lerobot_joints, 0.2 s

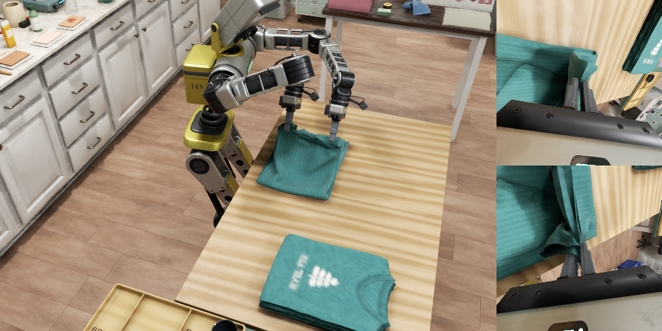R joints 120 9 -116 121 -62 87 107, 271 -106 971, -9 -49 -87, -15 -85 50, 7. L joints 92 5 -93 77 -72 62 57, 439 -140 972, -9 -49 -87, -16 -85 49, 6. Torso joints 402. Base. Camera 416 -1599 2048, -15 75 -64, 98 18 -1
{"right_j1.pos": 120.2, "right_j2.pos": 9.3, "right_j3.pos": -116.4, "right_j4.pos": 120.8, "right_j5.pos": -62.2, "right_j6.pos": 87.1, "right_j7.pos": 106.6, "right_grip.pos": 6, "left_j1.pos": 91.5, "left_j2.pos": 5.0, "left_j3.pos": -92.5, "left_j4.pos": 76.8, "left_j5.pos": -72.4, "left_j6.pos": 62.4, "left_j7.pos": 57.0, "left_grip.pos": 6, "t1.pos": 402.1, "forward.pos": 0.0, "left.pos": 0.0, "turn_left.pos": 0.0}

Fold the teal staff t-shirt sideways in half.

{"right_j1.pos": 117.0, "right_j2.pos": 4.2, "right_j3.pos": -117.1, "right_j4.pos": 115.9, "right_j5.pos": -63.0, "right_j6.pos": 86.4, "right_j7.pos": 107.2, "right_grip.pos": 6, "left_j1.pos": 89.5, "left_j2.pos": 8.8, "left_j3.pos": -93.3, "left_j4.pos": 79.2, "left_j5.pos": -73.3, "left_j6.pos": 61.1, "left_j7.pos": 55.0, "left_grip.pos": 5, "t1.pos": 402.1, "forward.pos": -0.1, "left.pos": 0.0, "turn_left.pos": 0.0}
